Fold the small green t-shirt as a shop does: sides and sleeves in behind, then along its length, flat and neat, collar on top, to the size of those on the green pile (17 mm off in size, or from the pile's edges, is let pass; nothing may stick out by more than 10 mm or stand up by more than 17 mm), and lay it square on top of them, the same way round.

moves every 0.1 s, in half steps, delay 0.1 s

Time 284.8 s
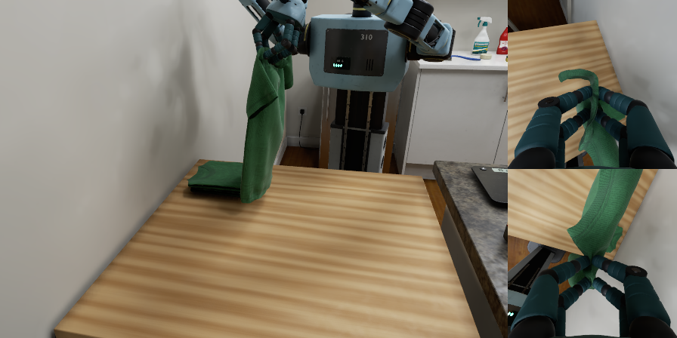C526 R518537522479598500404479484000t518490629i519507628m481507628r481491629e490500585 L507540474457587476420475554000t518509628i519494628m481492629r481507628e597524510

L505498503
hold
hold
hold
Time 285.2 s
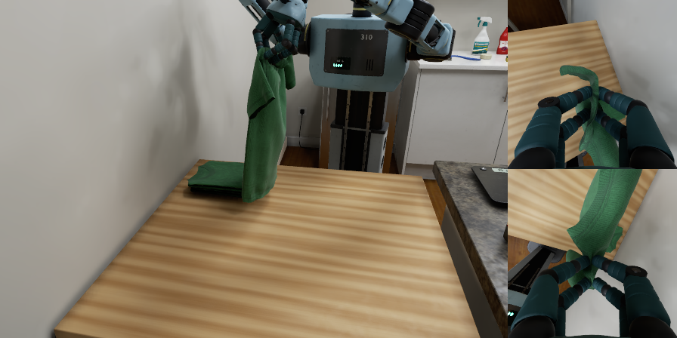C526 R518537522479598500404479484000t518490629i519507628m481507628r481491629e490500585 L507540474457587476420475554000t518509628i519494628m481492629r481507628e597524510

hold
hold
hold
hold
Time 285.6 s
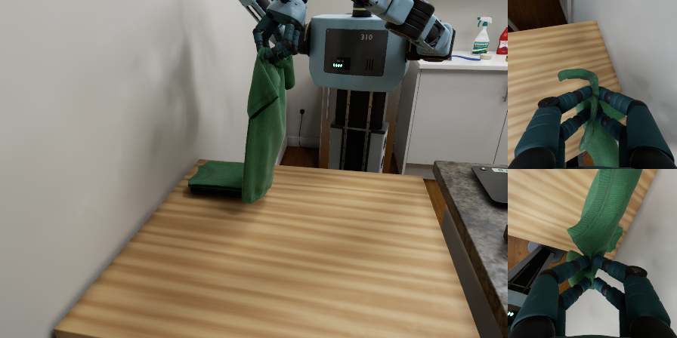C526 R518537522479598500404479484000t518490629i519507628m481507628r481491629e490500585 L507540474457587476420475554000t518509628i519494628m481492629r481507628e597524510

hold
hold
hold
hold
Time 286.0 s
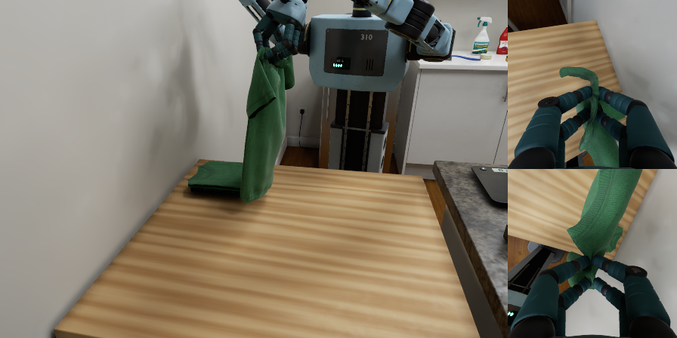C526 R518537522479598500404479484000t518490629i519507628m481507628r481491629e490500585 L507540474457587476420475554000t518509628i519494628m481492629r481507628e597524510

hold
hold
hold
hold
hold
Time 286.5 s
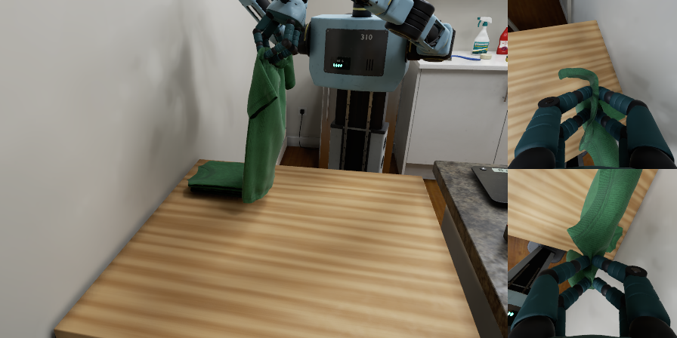C526 R518537522479598500404479484000t518490629i519507628m481507628r481491629e490500585 L507540474457587476420475554000t518509628i519494628m481492629r481507628e597524510

hold
hold
hold
hold
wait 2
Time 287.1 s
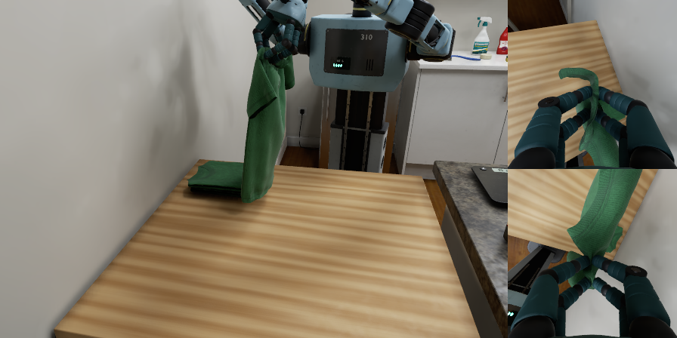C526 R518537522479598500404479484000t518490629i519507628m481507628r481491629e490500585 L507540474457587476420475554000t518509628i519494628m481492629r481507628e597524510

hold
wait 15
R504500501 L504502501
R506510499 L506510500500500498500
R509520496500502498500 L512520497501500498500
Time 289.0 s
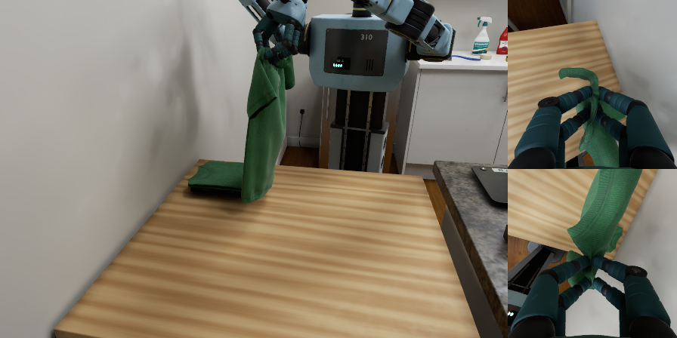C526 R518537522479598500404479484000t518490629i519507628m481507628r481491629e490500585 L507540474457587476420475554000t518509628i519494628m481492629r481507628e597524510

R513532493499502496500 L515530494
R516536492 L518534491503500497500
R518540491497500497500 L520538491503498495500
R523540492497500497500 L525538492503498495500
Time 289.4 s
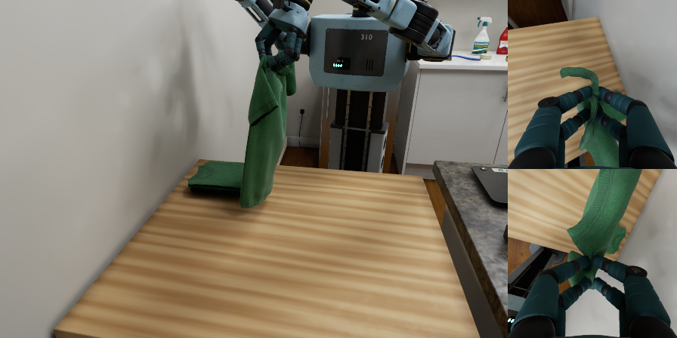C526 R520543520480598499403481484000t518490629i519507628m481507628r481491629e489501583 L509546473459588477419476554000t518509628i519494628m481492629r481507628e600527507

R527542493497500495500 L528540495503500495500
R533542494499500494500 L533542494503500495500
R540542494499502494500 L538542495503500495500
R544544493499502494500 L542544494503500495500
